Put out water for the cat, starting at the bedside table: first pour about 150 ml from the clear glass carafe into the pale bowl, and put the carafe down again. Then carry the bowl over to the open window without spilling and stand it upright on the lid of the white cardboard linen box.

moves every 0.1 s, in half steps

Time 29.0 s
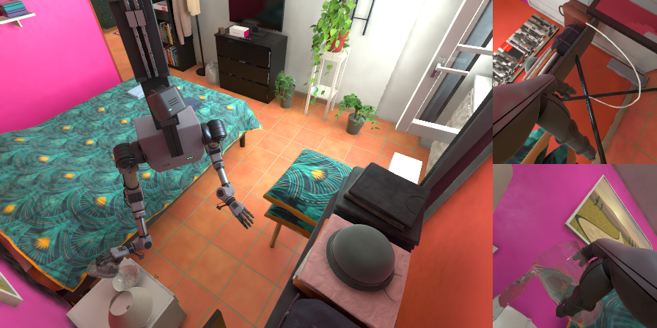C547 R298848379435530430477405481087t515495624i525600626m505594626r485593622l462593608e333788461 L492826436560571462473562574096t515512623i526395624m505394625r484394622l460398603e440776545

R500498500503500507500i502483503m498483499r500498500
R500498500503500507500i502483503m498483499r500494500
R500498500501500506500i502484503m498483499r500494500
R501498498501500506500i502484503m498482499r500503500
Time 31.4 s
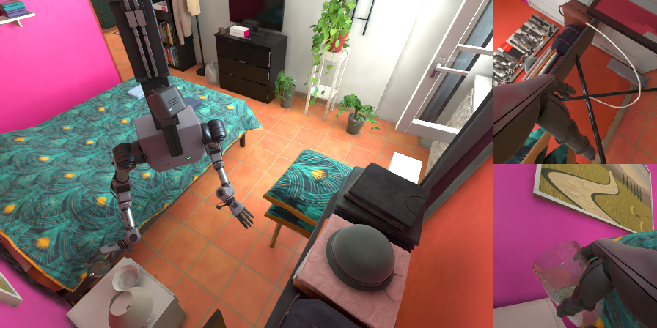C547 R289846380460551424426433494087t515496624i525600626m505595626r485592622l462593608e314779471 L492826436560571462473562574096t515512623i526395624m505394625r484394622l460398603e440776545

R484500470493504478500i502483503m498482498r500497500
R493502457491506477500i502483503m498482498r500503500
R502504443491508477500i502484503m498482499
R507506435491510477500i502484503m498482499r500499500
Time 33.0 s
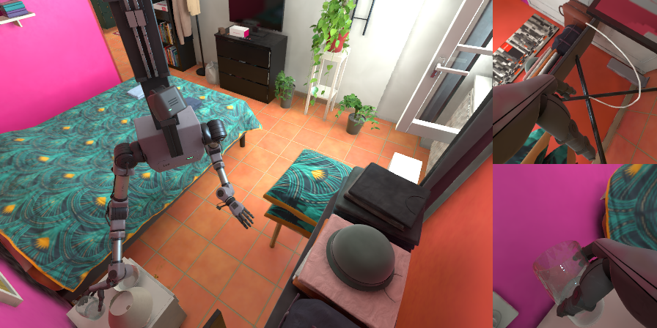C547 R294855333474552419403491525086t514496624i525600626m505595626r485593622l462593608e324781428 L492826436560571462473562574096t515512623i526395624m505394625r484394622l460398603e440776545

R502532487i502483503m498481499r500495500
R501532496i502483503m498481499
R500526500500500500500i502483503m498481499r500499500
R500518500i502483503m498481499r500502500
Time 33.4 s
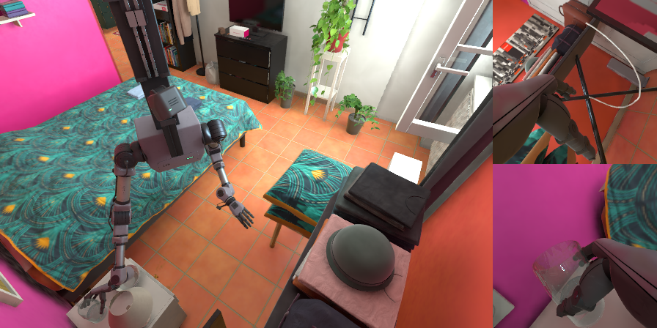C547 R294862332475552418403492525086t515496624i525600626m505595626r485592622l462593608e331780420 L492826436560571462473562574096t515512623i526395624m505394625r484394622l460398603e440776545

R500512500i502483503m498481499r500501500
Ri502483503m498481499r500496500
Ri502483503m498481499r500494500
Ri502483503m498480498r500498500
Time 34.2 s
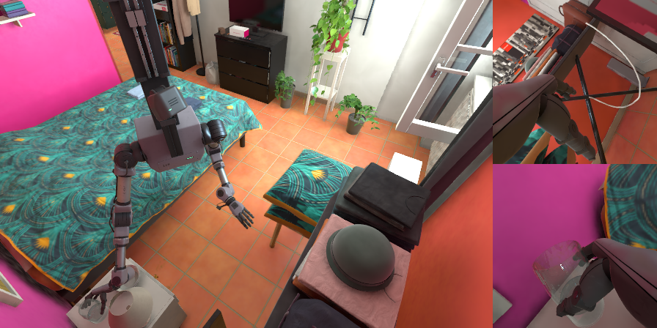C547 R294863332475552419403492525086t515496625i525600626m505595626r485593622l462593608e334780418 L492826436560571462473562574096t515512623i526395624m505394625r484394622l460398603e440776545

Ri502483503m498481499r500496500
R499500497498500499500t503534500i502489503m499487500r500499500
R499502497t501508501i500497501m499497500r500501500
Rt500499500i500499500m500501500
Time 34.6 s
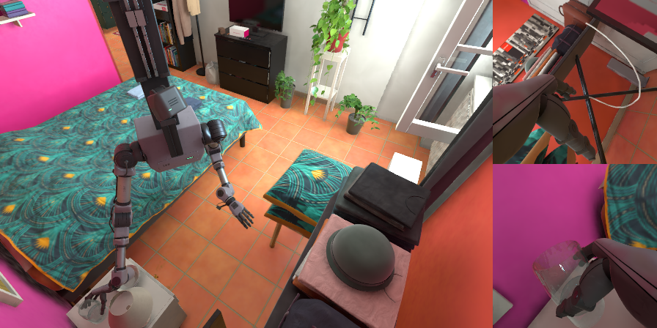C547 R294863332475552418403493525090t515494624i526602625m505596626r485593622l462593608e334780417 L492826436560571462473562574096t515512623i526395624m505394625r484394622l460398603e440776545

Ri500499500r500501500l500501500
Rt500501501m500501500r500502500l500502499
Rt500501501i500501500m500501500r500502500
Rt500499500i500503500m500504501r500504500l499504498
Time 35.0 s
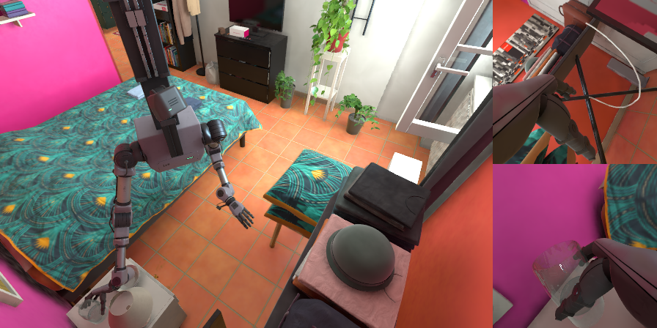C547 R294863332475552418403493525094t515492624i526604625m505597626r485595622l462592608e334779417 L492826436560571462473562574096t515512623i526395624m505394625r484394622l460398603e440776545

Rt500496499i500503499m500509500r499508500l498507497
Rt500496498r499508500
Rt500496499r499507500l498507496
Ri500502499r500505500l499505498
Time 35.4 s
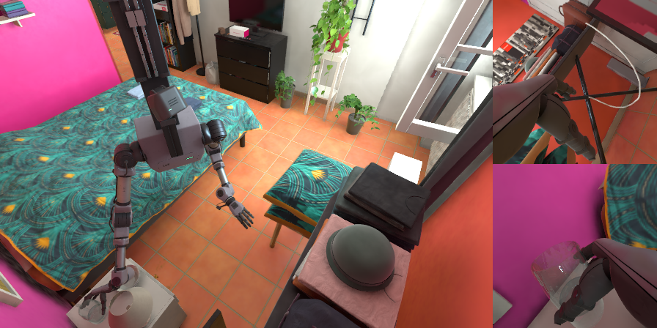C547 R294863332475552418403493525096t515487623i526604625m505606626r484605622l461599605e334780417 L492826436560571462473562574096t515512623i526395624m505394625r484394622l460398603e440776545

Rt501500500i500503499m500501499
Rt500501501
R499498504
R501492513i500501500
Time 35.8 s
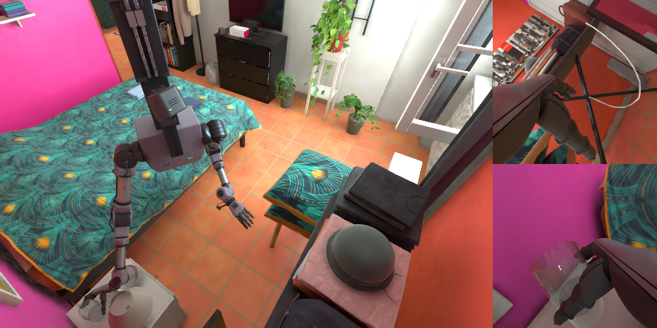C547 R294863333475552418403493525096t515487623i526606624m505607625r484607622l460602603e334780417 L492826436560571462473562574096t515512623i526395624m505394625r484394622l460398603e440776545

R504482529i500499500
R509472547
R515462563
R520456571500500500500
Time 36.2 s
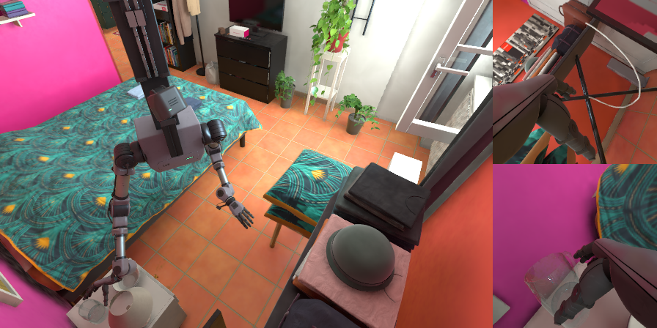C547 R297856343475552419404493525096t515488623i526605624m505607625r484607622l460602603e324783434 L492826436560571462473562574096t515512623i526395624m505394625r484394622l460398603e440776545

R523452573
R520458567
R514468548
R509480530
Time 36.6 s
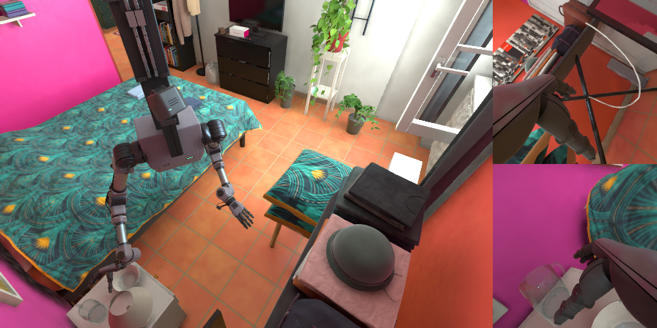C547 R300849355475552419404493525096t515488623i526605624m505607625r484607622l460602603e315781449 L492826436560571462473562574096t515512623i526395624m505394625r484394622l460398603e440776545

R505490511
hold
hold
R498500499
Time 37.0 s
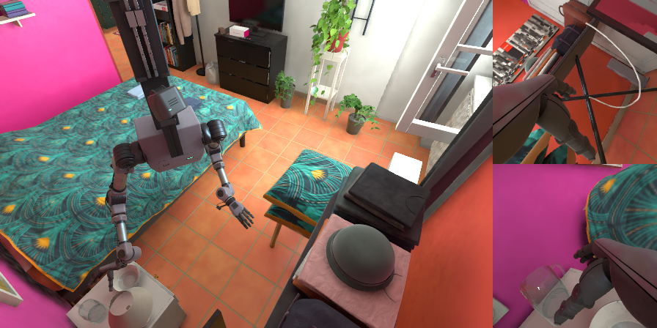C547 R301848356475552418404493525096t515488623i526605624m505607625r484607622l460602603e314781451 L492826436560571462473562574096t515512623i526395624m505394625r484394622l460398603e440776545

R500500500t500502501i499493501m500497500r500497500l500498501
R504500505503496502500t500506501i499490501m500494500r501494500l501496502
R512502511506492506500t500509501i499489501m500491500r501491500l501494503
R521502519511488512500t500511501i499490500m500490500r501490500l501493503
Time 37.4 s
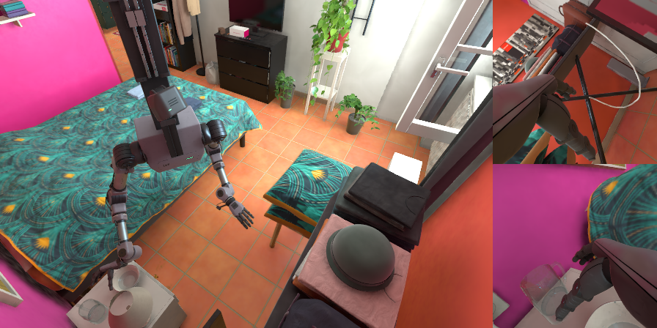C547 R302848357476553419403489521087t515494624i525593625m505599625r485598622l461597606e314781452 L492826436560571462473562574096t515512623i526395624m505394625r484394622l460398603e440776545

R528504526513484516500t500511500i499490500m500489500r501490500l501494503
R534504532515478520500t500507500i499489500m500489500r501490500l501494503
R537502534518476524500i499489500m500489500r501490500l502492502
R539502538518476524500t500502498i500495500m500490500r501490500l502492502
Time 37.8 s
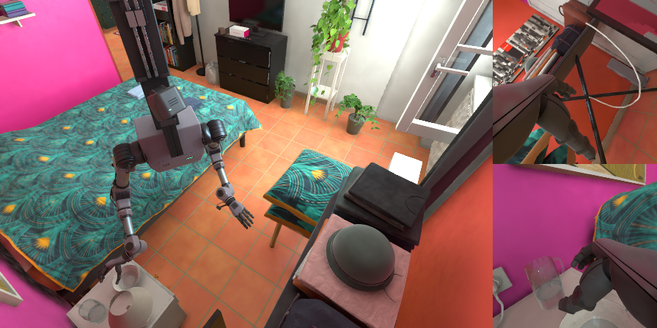C547 R309849364479560423404473505063t515504624i523580625m505584625r486585622l464587609e316782460 L492826436560571462473562574096t515512623i526395624m505394625r484394622l460398603e440776545

R539502538518476524500t500505500i500496500m500495500r500495500l501494500
R538502537518476524500t500509500m500495500r500495500l501495500
R537502539517476526500t500506500r500496500l501496500
R537504539515476524500t500505500m500497500l501496500
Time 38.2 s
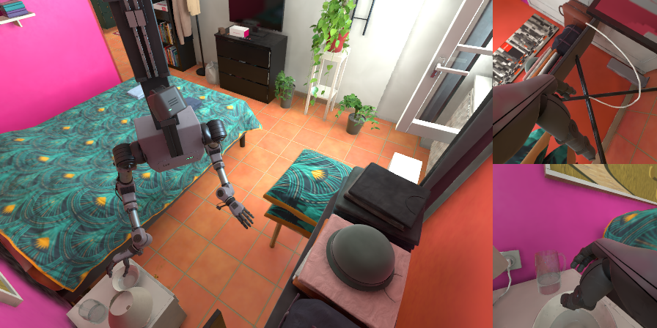C547 R317850372481566427411457484051t515512624i523577625m505578625r486578622l465581609e320782470 L492826436560571462473562574096t515512623i526395624m505394625r484394622l460398603e440776545

R535504541515478524500t500505500
R535504541517478526500t500505500i500497500m500499500
R535504541517478528500t499500500i500501500
R534504539515480527500t500501500i500501500
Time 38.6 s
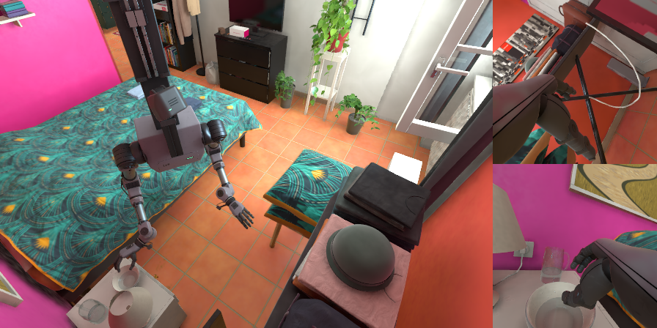C547 R325851380479571433424445465047t515515624i523577625m505577625r486578622l465578609e325782480 L492826436560571462473562574096t515512623i526395624m505394625r484394622l460398603e440776545

R534504539514480529500
R534504539514480529500t500501500
R531504540514480529500
R528504541514480529500
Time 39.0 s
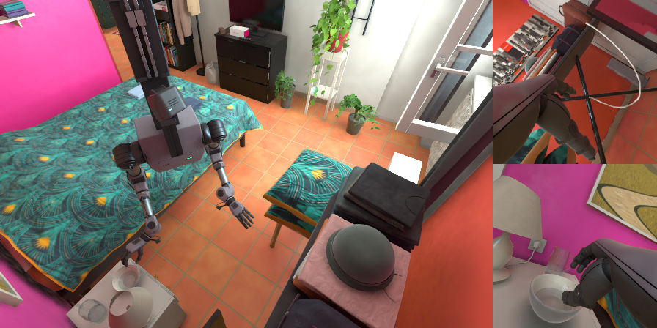C547 R331851389473573437443436449046t515516624i523577625m505577625r486578622l465578609e331781489 L492826436560571462473562574096t515512623i526395624m505394625r484394622l460398603e440776545

R528506538514482529500
R525504534513484528500
R522504529509486523500
R514502522508490517500
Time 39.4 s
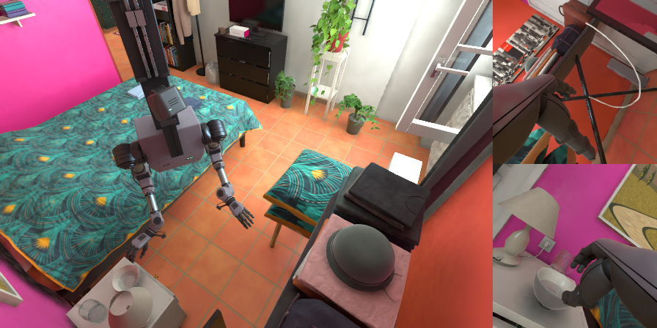C547 R336852395467573440461432439046t515516624i523577625m505577625r486578622l465578609e337779496 L492826436560571462473562574096t515512623i526395624m505394625r484394622l460398603e440776545

R508502513505494511500
hold
hold
R500500500
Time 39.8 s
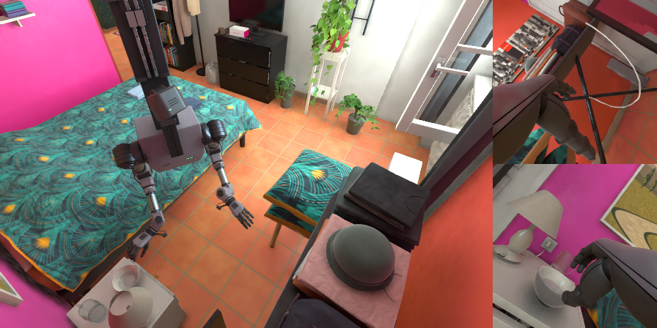C547 R336852396465573441464431437046t515516624i523577625m505577625r486578622l465578609e339778497 L492826436560571462473562574096t515512623i526395624m505394625r484394622l460398603e440776545

hold
hold
hold
hold
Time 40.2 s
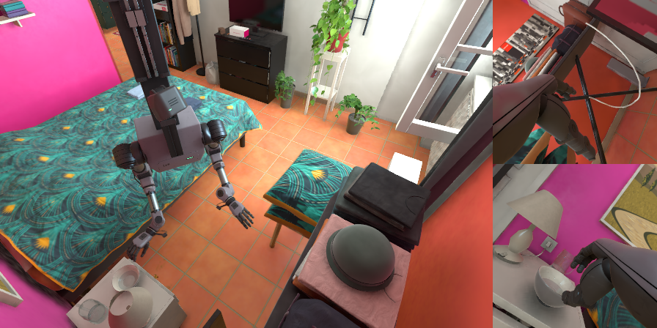C547 R336852396466573441464431437046t515516624i523577625m505577625r486578622l465578609e339778497 L492826436560571462473562574096t515512623i526395624m505394625r484394622l460398603e440776545

R502500501
hold
hold
hold
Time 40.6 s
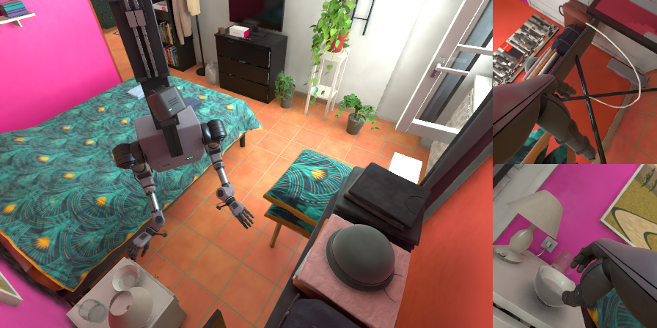C547 R337852397466573441464431437046t515516624i523577625m505577625r486578622l465578609e339778497 L492826436560571462473562574096t515512623i526395624m505394625r484394622l460398603e440776545

R498508496i500499500r500499500l500499500
R494516491t500504500i500496500m500496500r500496500l501496500
R489528483t500506500i500497500m500499500l501496500
R486542478t501519497i499491499m500495499
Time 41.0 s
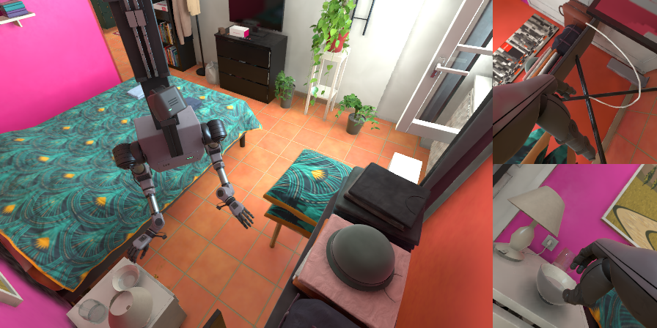C547 R335857394466573440464431437038t515521624i523574625m505575625r487574622l466575609e338780494 L492826436560571462473562574096t515512623i526395624m505394625r484394622l460398603e440776545

R486550474t500501500i500499500m500499500
R485552473
R486550474
R488544478
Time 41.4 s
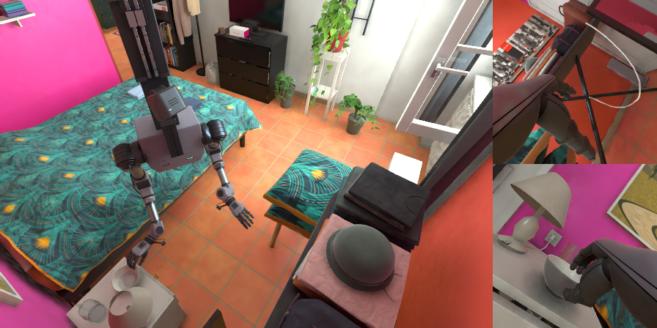C547 R332867389466572440464431437037t515521624i523573625m505573625r487574622l466574609e339785484 L492826436560571462473562574096t515512623i526395624m505394625r484394622l460398603e440776545

R489536483
R493528488
R496518492
R498512496
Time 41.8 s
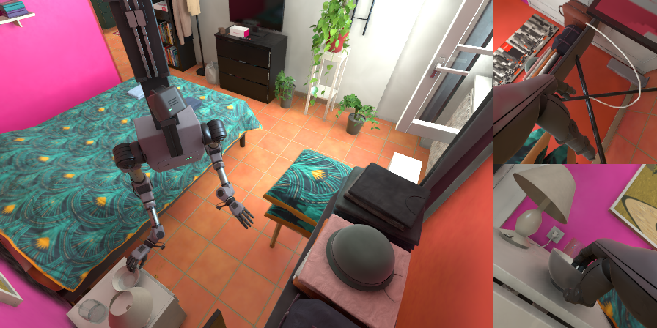C547 R331872387466573440464431437038t515521624i523573625m505573625r487574622l466574609e341787476 L492826436560571462473562574096t515512623i526395624m505394625r484394622l460398603e440776545

R499506497
hold
R500500500
hold
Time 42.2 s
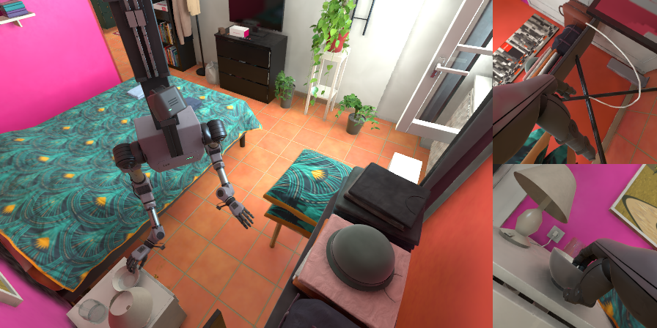C547 R331873386466573441464431437038t515521624i523573625m505573625r487574622l466574609e342788475 L492826436560571462473562574096t515512623i526395624m505394625r484394622l460398603e440776545

Rt500501500i500498500m500499500r500498500l500498500
Rt500504500i500495500m500496500r500495500l501495500
Rm500496500r500495500
Rt500504500i500495500m500496500r500495500l500501500
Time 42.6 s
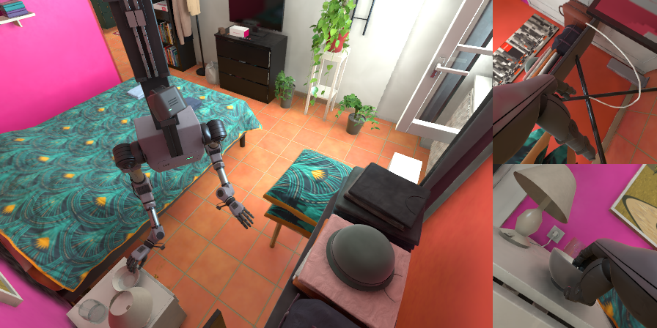C547 R330873386466573441464431437030t515524624i522569625m505570625r487569622l467572609e341787476 L492826436560571462473562574096t515512623i526395624m505394625r484394622l460398603e440776545

Rt500504500i500495500m500496500r500495500
Rt500504500i500495500m500496500r500495500l500501500
Rt500504500i500495500m500496500r500495500
Rt500504500i500495500m500496500r500495500
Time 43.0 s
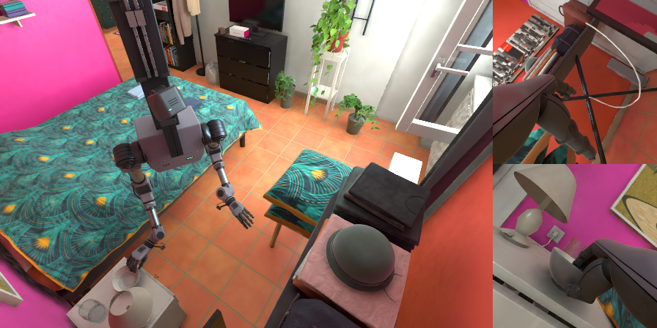C547 R331873386466573441464431437020t515529624i522562625m505565625r488563622l466574609e341787476 L492826436560571462473562574096t515512623i526395624m505394625r484394622l460398603e440776545

Rt500504500i500495500m500496500r500495500
Rt500504500i500495500m500495500r500495500
Rt500504500i499495500m500495500r500495500
Rt500504500i499494500m500495500r500494500
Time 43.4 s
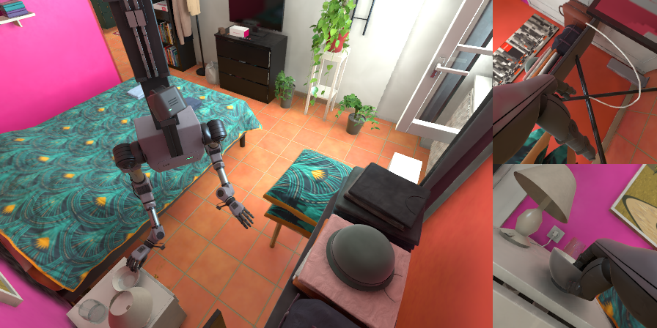C547 R331873386466573441464431437009t515534624i521556626m505559625r488557622l466574609e342787476 L492826436560571462473562574096t515512623i526395624m505394625r484394622l460398603e440776545

Rt500504500i499494500m500495500r500499499
Rt500502500i500498500m500495500
Rt500500499i500499499m500495500
Rt500503499i500495498m500501500
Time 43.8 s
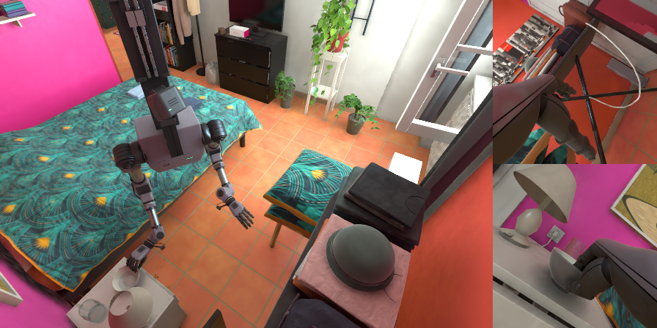C547 R330873386466573441464431437005t515534624i521555626m505553625r488557621l466573609e341787476 L492826436560571462473562574096t515512623i526395624m505394625r484394622l460398603e440776545

Rt502519493i499486495m500497498r500498499l500499500
Rt504535484i498479491m500493495r500496498l500498500
Rt507544475i498474487m500489494r500494498l500497500
Rm500491495l500497500
